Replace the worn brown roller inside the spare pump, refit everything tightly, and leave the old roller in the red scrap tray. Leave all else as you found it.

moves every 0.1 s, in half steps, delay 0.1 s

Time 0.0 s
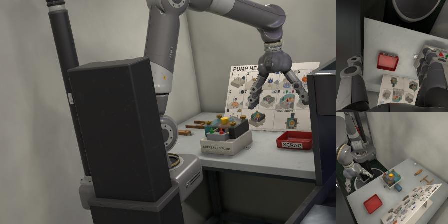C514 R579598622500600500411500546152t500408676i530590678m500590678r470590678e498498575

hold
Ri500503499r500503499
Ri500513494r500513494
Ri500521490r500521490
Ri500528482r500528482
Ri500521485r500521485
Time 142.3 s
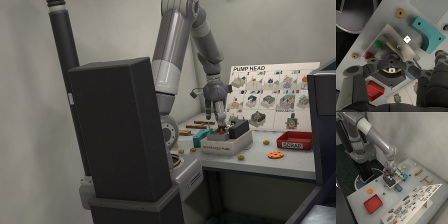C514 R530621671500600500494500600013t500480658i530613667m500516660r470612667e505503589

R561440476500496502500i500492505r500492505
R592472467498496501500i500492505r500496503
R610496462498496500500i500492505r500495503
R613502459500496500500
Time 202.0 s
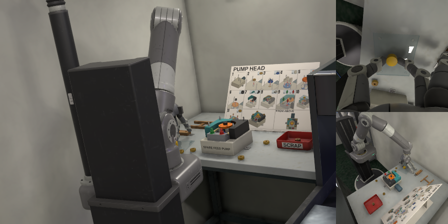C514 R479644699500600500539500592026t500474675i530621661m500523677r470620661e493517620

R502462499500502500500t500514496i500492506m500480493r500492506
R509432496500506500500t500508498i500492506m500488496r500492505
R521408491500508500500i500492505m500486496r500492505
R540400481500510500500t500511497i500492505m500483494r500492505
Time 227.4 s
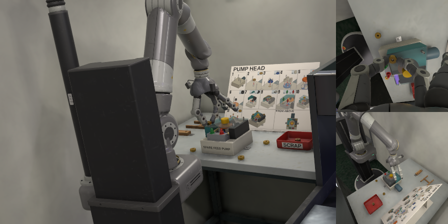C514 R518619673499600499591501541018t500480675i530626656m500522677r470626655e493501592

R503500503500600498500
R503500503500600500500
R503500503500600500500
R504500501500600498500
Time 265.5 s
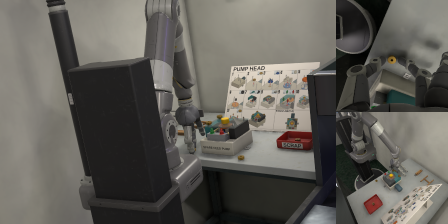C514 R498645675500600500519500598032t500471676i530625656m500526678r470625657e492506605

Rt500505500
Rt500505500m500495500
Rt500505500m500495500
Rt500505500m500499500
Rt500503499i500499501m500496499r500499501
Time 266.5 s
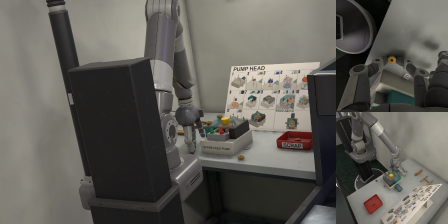C514 R498645675500600499519501598020t500477675i530618662m500520677r470618662e492506604

R506440499i500492506r500492506
R513416499i500492505r500492505
R525404500500490500500i500492505r500492505
R537402501500468500500i500492505r500493504
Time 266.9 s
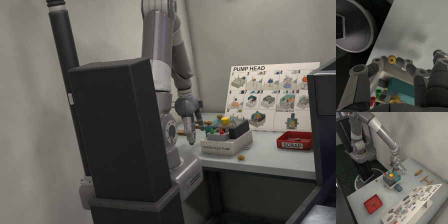C514 R500630675500600500518500598020t500477675i530608669m500520677r470609669e488501595

R548416499500448500500i500492505r500492504
R556434499500434500500
R558448499498428500500r500494503
R564458499498426500500r500494503
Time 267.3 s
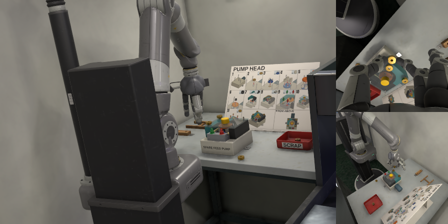C514 R511613674500600501476499597020t500477675i530600674m500520677r470600674e489499588

R568466498500424500500
R572472499500426500500
R575480497500424500500
R577486498500422500500
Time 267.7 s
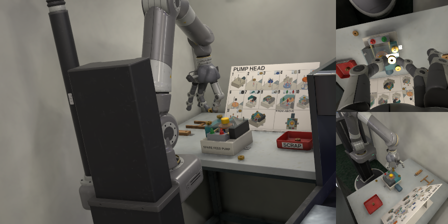C514 R527605674500600501426499568020t500477675i530599675m500520677r470596676e495500588

R581492499500422498500
R583498497500420498500
R579508498500420498500
R566524497500426500500
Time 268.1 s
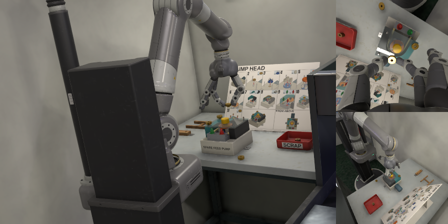C514 R545604674500600501401500512019t500477675i530599675m500520677r470595676e505504590

R546538499500438500500
R525544500500452498500
R508536500500466498500
R500518500
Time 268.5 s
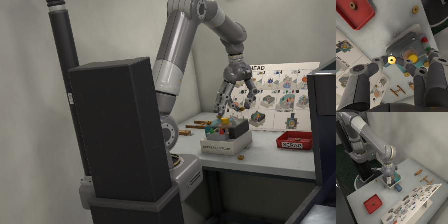C514 R554612674499600500405500469019t500477675i530599675m500520677r470595676e512508592

hold
hold
Ri500502498r500506497
Ri500507496r500507497
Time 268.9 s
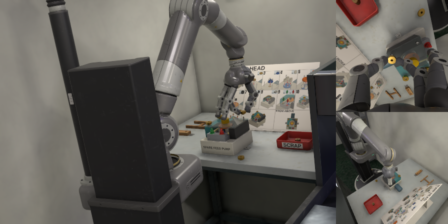C514 R553613674500600500406500466019t500477675i530599675m500520677r470595676e512508592

Rr500507497
Ri500507496r500507496
Ri500506496r500506496
Ri500506496r500506496
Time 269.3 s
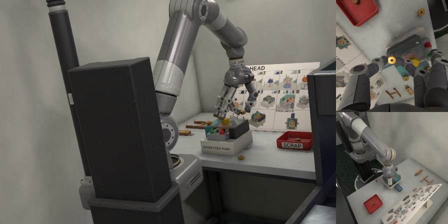C514 R553613674500600500406500466019t500477675i530606671m500520677r470604672e512508592

Ri500506496r500506496
Ri500506496r500506496
hold
hold
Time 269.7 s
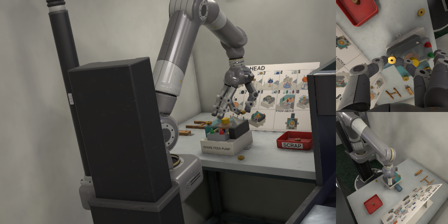C514 R553613674500600500406500466019t500477675i530613666m500520677r470611668e512508592

R500508500
R500518500
R500522500
R500518500500506498500
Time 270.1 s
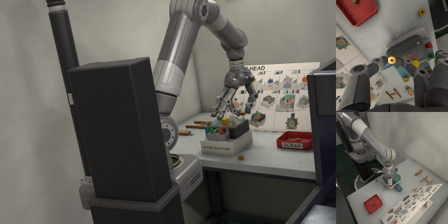C514 R553616674500600500406500466019t500477675i530615665m500520677r470612666e513509593

R500510500500544498500
R500502500500582500500
R500500498500598500500
R500500498500602500500
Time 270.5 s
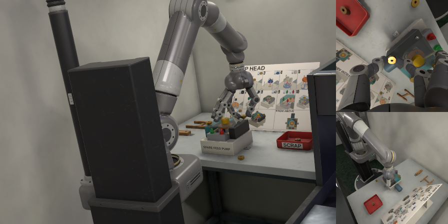C514 R553618674500600500400500508019t500477675i530615665m500520677r470612666e510508595

R500500498500602500500
R500500500500602500500
R498500500500602500500
R498500500500602500500
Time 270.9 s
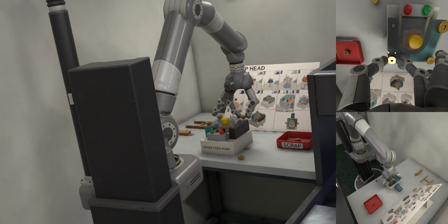C514 R553618674501600500436500577019t500477675i530615665m500520677r470612666e506507597

R500500498500588500500
R500500498500548500500
hold
hold
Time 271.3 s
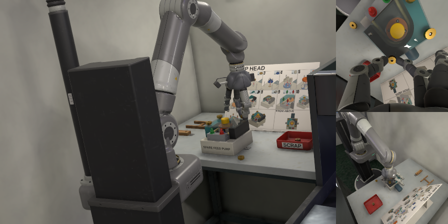C514 R553618674500600500482500598019t500478675i530615665m500520677r470612666e505507599

R498500510500500500500t500507498i500505496m500487496r500505496
R496502518t500503499i500502498m500494498r500502498
R483502519t500501500i500499500m500501500r500499501
R469502517t500501499m500505500
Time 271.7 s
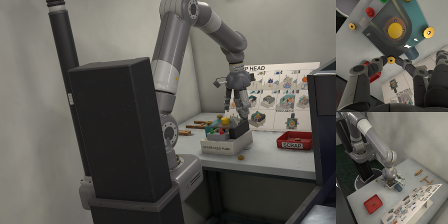C514 R553618675501600499483501599020t500474676i530617663m500517677r470615664e505508600

R463502526t500501499m500507501r500498502
R471500536t500501499i500500501m500507501
R490500541t500502498
R509500541t500503498
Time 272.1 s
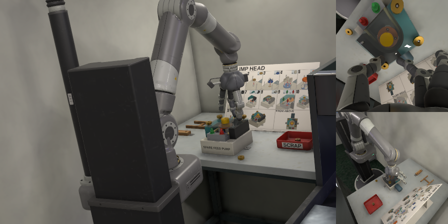C514 R547618680500600500483501599030t500470677i530616664m500524677r470613666e504509603

R525500533
R539500519t500502499
R542500504i500501499
R540502489e524508493
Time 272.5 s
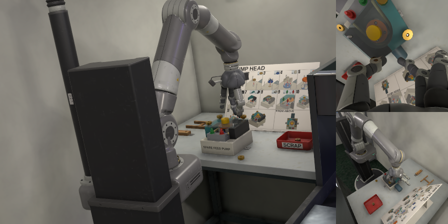C514 R552618686500600500483500599027t500475674i530615665m500525678r470613666e507513607

R531500474t500498501i500499500e516498483
R519500463t500497501i500501499
R499500463
R481500467t500496502i500501499
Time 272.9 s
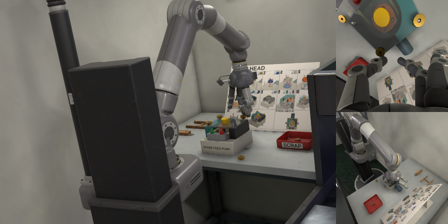C514 R558618680501600500482500598027t500475674i530611668m500525678r470613666e509511602

R468500478t500495502
R459500490
R458502504t500499500i500502499
R462500513t500502499
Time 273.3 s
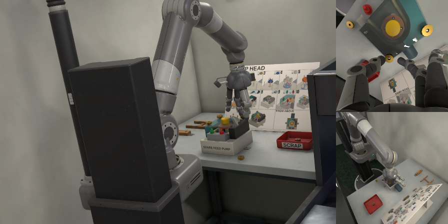C514 R552618676501600500482500598033t500468677i530607671m500525678r470613666e505508599

R471500528
R483500537t500505499i500505496
R502500542t500506499i500505496
R520500538t500506498
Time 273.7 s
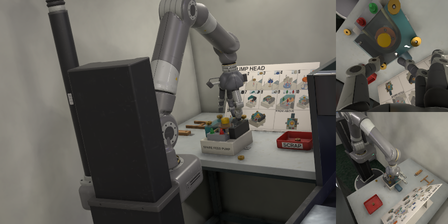C514 R546618681500600500483500598033t500468676i530611668m500525678r470613666e505510603

R535500525t500506498
R543500510
R541500493
R534500479t500499501
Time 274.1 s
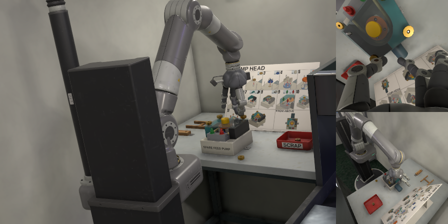C514 R554618686500600500483501598026t500475674i530615665m500525678r470613666e509513606

R520500470t500497501i500503498r500503498
R505500462t500495502
R488500466t500494502r500503498
R472500473t500493502
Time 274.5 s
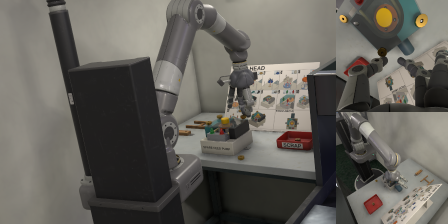C514 R558618679501600500482500598026t500476674i530618663m500525678r470615665e508510601

R460500486t500494502
R459500498
R460500511
R466500523t500502499
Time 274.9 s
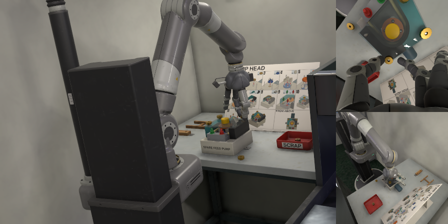C514 R551618676501600500482500598034t500467677i530618663m500525678r470616664e504508599

R479500534t500503499
R497500540t500505498
R513500538t500506498
R532500530t500507498
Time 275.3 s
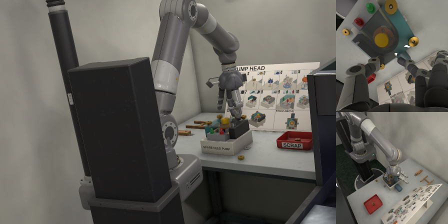C514 R547618683500600500483500599034t500468676i530618663m500525678r470616664e505510604

R544500515
R543502500
R537500484
R527500472
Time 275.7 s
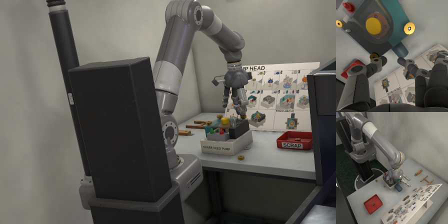C514 R555618685500600500482500598027t500475674i530618663m500525678r470616664e509513606

R511500464t500498501
R492498463t500497501
R476500470t500496502
R468500480t500495502
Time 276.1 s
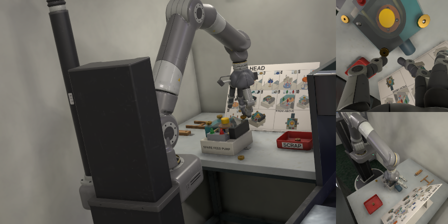C514 R557618678501600500482500598027t500475674i530618663m500525678r470616664e508509601

R473502493
Rt500499500
hold
hold
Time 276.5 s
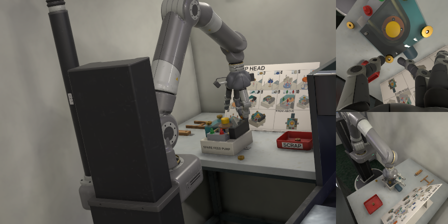C514 R554618676501600500482500598033t500469676i530618663m500525678r470616664e506508600

R481500504t500502499
R468500507t500503499
R464500520t500504499
R472500532t500505499
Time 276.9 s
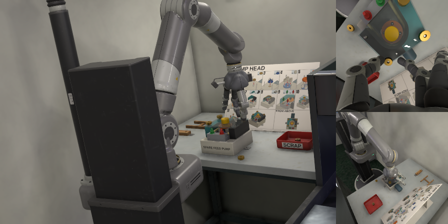C514 R549618677501600500482500598034t500468676i530618663m500525678r470616664e504508600

R491500539t500506499
R509500541t500507498
R525500533
R539500519t500504499
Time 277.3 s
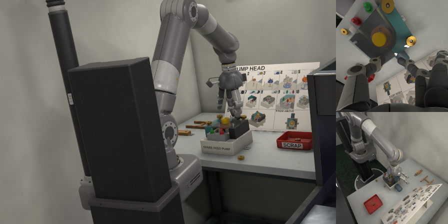C514 R548618685500600500483500598029t500473675i530618663m500525678r470616664e506511605

R540500503t500501500
R535500490t500498501i500502498m500501500r500502498
R528500476t500497501r500503497
R519500465t500496501i500505496r500506495
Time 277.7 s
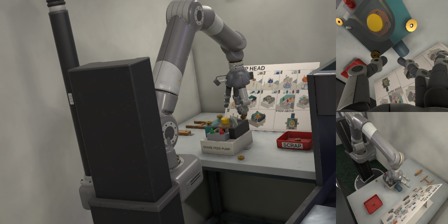C514 R556618684500600500482500598027t500475675i530618663m500525678r470616664e509513605

R499500463t500495501m500501500
R481498467t500495501
R468500478t500495501
R462500489
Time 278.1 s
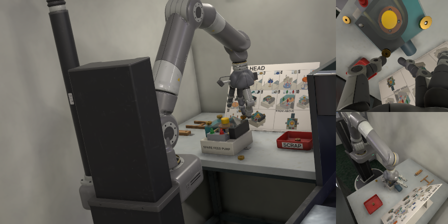C514 R556618677501600500482500598032t500471675i530623659m500526678r470622660e507509600

R460502503t500499501
R460500513
R469500527t500503500
R485500536
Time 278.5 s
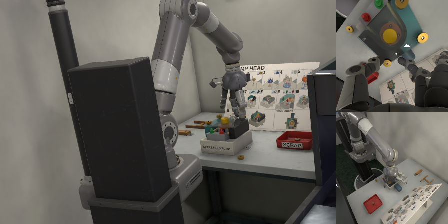C514 R548618678501600500482500598036t500467677i530623659m500527678r470622659e504508600

R503502540t500505499
R520500536t500505499
R535500525t500505499
R547500509t500503499
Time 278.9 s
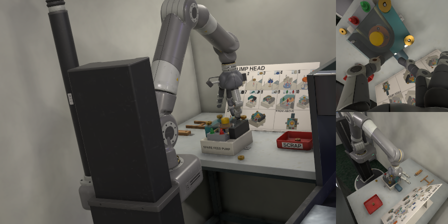C514 R548618686500600500483500599032t500471676i530623659m500527678r470622659e507512606

R543500492
R536500478
R522500468t500498500
R505500460t500496501
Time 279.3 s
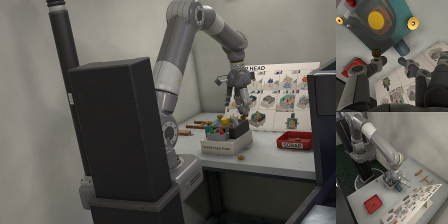C514 R557618683500600500482500598028t500475675i530623659m500527678r470622659e509512604

R488498466t500496501
R474500473t500495501
R462502485t500495501
R460502497
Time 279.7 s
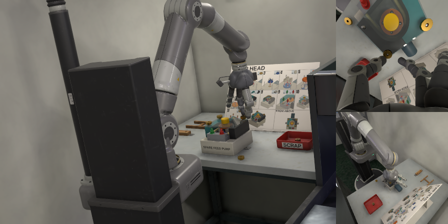C514 R555618676501600500482500598032t500471676i530623659m500527678r470622659e506508600

R460500511
R466500523
R479502534t500503500
R495502540t500504499
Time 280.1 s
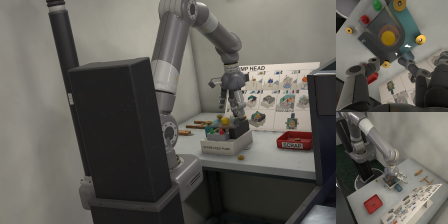C514 R547618679501600500482500598036t500467676i530623659m500527678r470622659e504508601

R515500539t500505499
R532500530t500506499
R546500513
R544500498
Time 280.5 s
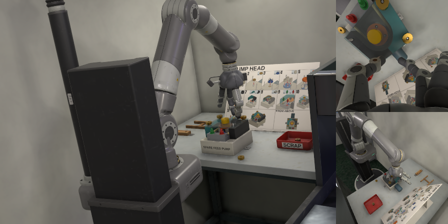C514 R551618686500600500483500598031t500472675i530623659m500527678r470622659e508512606

R535500484
R527500472t500498501
R511500464t500497501
R493500461t500496501
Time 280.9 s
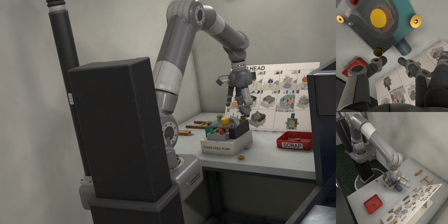C514 R558618682500600500482500598029t500474675i530623659m500527678r470622659e509512603

R478498470t500496501
R468500480t500496501
R478504482t500497500
R492504484
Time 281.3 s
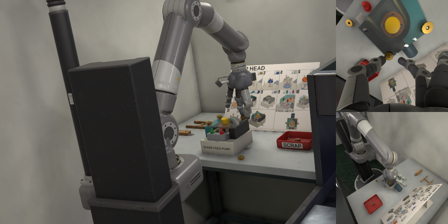C514 R554618676501600500482500598033t500470676i530623659m500527678r470622659e506508599

R500502490
R501500496t500501500i500501499r500502499
Rr500502498
Ri500502498r500502498
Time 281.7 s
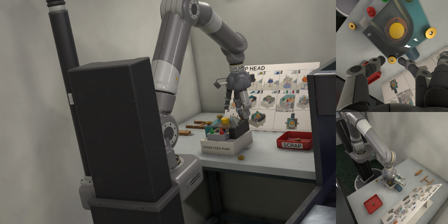C514 R553619674500600500482500598033t500470676i530623658m500527678r470623658e505507598

Rt500507501i500503497m500496501r500503497
Rt500511498m500492497
Rt500511498m500492498
Rt500512497m500492497
Rt500512497m500492497
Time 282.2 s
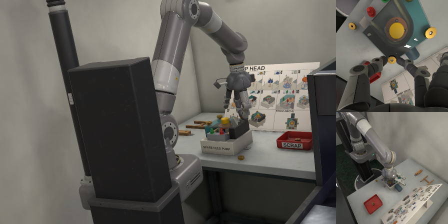C514 R553619673500600500482500598020t500478675i530626656m500522677r470626656e505508598

hold
Rm500491497
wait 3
R500500502500542500500
R500500502500586500500
R499500504502600500500
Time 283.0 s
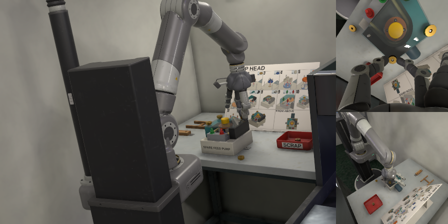C514 R554619673500600500505500600018t500480676i530626656m500522677r470626656e504507599

R497500503502602500500
R497500503500602500500
R499500504500602500500
R501500502500602500500
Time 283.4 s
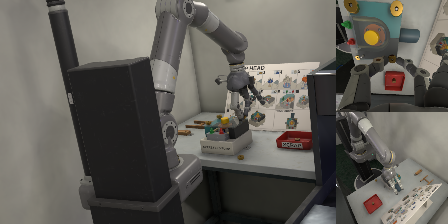C514 R553619673500600500574500567018t500480676i530626656m500521676r470626656e500507602

R501500502500602500500
R501500504500600498500
R501500502500602498500
R502500500500602500500e490502508
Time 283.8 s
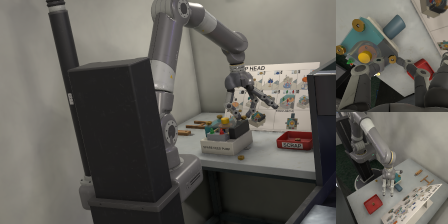C514 R553619674500600500600500495018t500480676i530626656m500521676r470626656e497508605

R504500501500602500500
R504502501500602500500
R504502501500604498500
R504504499498604500500
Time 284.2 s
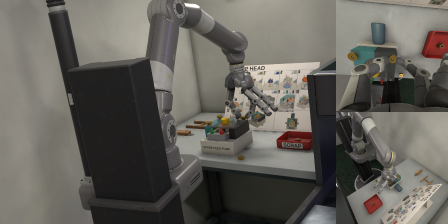C514 R553618674500600501567501426017t500480675i530626656m500521676r470626656e494508607

R500504498498574500500
R502504499500530500500
R503504497500506500500
hold
